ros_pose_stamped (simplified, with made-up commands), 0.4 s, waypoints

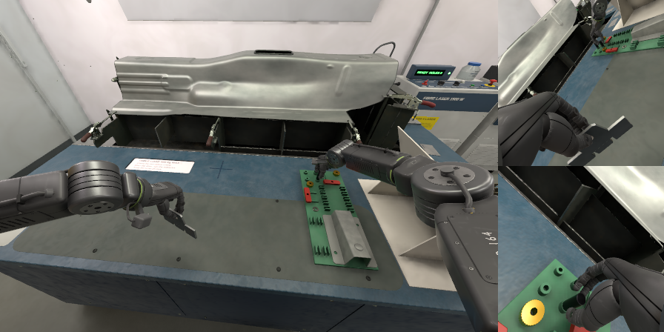R 717 -293 803, 0 0 -100, 100 -9 0, 24, tips 13 21 104, 20 58 105, 5 58 105, -8 34 55, -18 33 50. L 424 184 937, 0 -1 -100, -87 50 0, 0, tips 13 -32 104, 19 -44 106, 5 -45 105, -8 -36 47, -18 -35 43. Base. Head 0 40. Camera 139 0 1334, 76 0 -65, 0 -100 0
right_pose: {position: {x: 0.7173, y: -0.2930, z: 0.8031}, orientation: {x: -0.739, y: -0.674, z: 0.000, w: 0.000}}
right_gripper: {position: 0.0238}
right_thumb: {thumb_x: 0.0127, thumb_y: 0.0214, thumb_z: 0.1040}
right_index: {index_x: 0.0203, index_y: 0.0579, index_z: 0.1050}
right_middle: {middle_x: 0.0054, middle_y: 0.0577, middle_z: 0.1050}
right_ring: {ring_x: -0.0080, ring_y: 0.0337, ring_z: 0.0549}
right_little: {little_x: -0.0179, little_y: 0.0332, little_z: 0.0496}
left_pose: {position: {x: 0.4244, y: 0.1845, z: 0.9367}, orientation: {x: 0.500, y: -0.866, z: 0.003, w: 0.002}}
left_gripper: {position: 0.0001}
left_thumb: {thumb_x: 0.0125, thumb_y: -0.0320, thumb_z: 0.1040}
left_index: {index_x: 0.0192, index_y: -0.0443, index_z: 0.1056}
left_middle: {middle_x: 0.0048, middle_y: -0.0449, middle_z: 0.1051}
left_ring: {ring_x: -0.0083, ring_y: -0.0357, ring_z: 0.0470}
left_little: {little_x: -0.0181, little_y: -0.0352, little_z: 0.0427}
base: {forward: 0.0000, left: 0.0000, turn_left: 0.000}
head: {pan: 0.001, tilt: 0.700}

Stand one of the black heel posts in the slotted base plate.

right_pose: {position: {x: 0.7173, y: -0.2931, z: 0.8033}, orientation: {x: -0.739, y: -0.674, z: 0.001, w: 0.000}}
right_gripper: {position: 0.0117}
right_thumb: {thumb_x: 0.0127, thumb_y: 0.0269, thumb_z: 0.1041}
right_index: {index_x: 0.0203, index_y: 0.0511, index_z: 0.1050}
right_middle: {middle_x: 0.0054, middle_y: 0.0491, middle_z: 0.1051}
right_ring: {ring_x: -0.0080, ring_y: 0.0338, ring_z: 0.0551}
right_little: {little_x: -0.0175, little_y: 0.0333, little_z: 0.0490}
left_pose: {position: {x: 0.4244, y: 0.1844, z: 0.9374}, orientation: {x: 0.500, y: -0.866, z: 0.002, w: 0.002}}
left_gripper: {position: 0.0000}
left_thumb: {thumb_x: 0.0151, thumb_y: -0.0481, thumb_z: 0.0977}
left_index: {index_x: 0.0174, index_y: -0.0345, index_z: 0.1011}
left_middle: {middle_x: 0.0045, middle_y: -0.0384, middle_z: 0.1018}
left_ring: {ring_x: -0.0084, ring_y: -0.0358, ring_z: 0.0468}
left_little: {little_x: -0.0178, little_y: -0.0352, little_z: 0.0427}
base: {forward: -0.0001, left: -0.0001, turn_left: 0.000}
head: {pan: 0.003, tilt: 0.699}
